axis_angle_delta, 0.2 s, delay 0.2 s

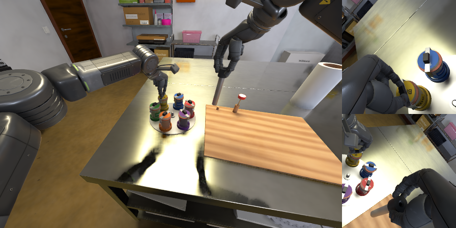R 562 -172 270, 0 0 -100, 97 26 1, 23, tips 14 28 124, 24 64 125, 6 67 126, -10 43 56, -22 42 51. L 701 41 101, 3 1 -100, -95 32 -2, 5, tips 15 -32 124, 16 -60 125, 7 -45 63, -10 -43 55, -22 -42 51. Base. Head 0 30. Camera 171 -1 416, 76 0 -65, 0 -100 0

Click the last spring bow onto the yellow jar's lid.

right position: 0.1 0.0 -0.1; rotation: -0.40 0.91 0.08 0.1; gripper: 0.8; thumb: 0.0 1.9 -0.6; index: -0.1 -0.5 -0.1; middle: 0.0 -1.3 -0.6; ring: 0.0 0.0 0.0; little: 0.1 0.0 0.0
left position: 0.0 0.0 -1.5; rotation: 0.16 0.99 -0.03 0.6; gripper: 0.0; thumb: 0.1 -1.4 -0.5; index: 0.2 1.4 -0.5; middle: 0.0 0.0 0.0; ring: 0.0 0.0 0.0; little: 0.1 0.1 0.1
base: 0.0 0.0 0.0
head: 0.1 -0.1
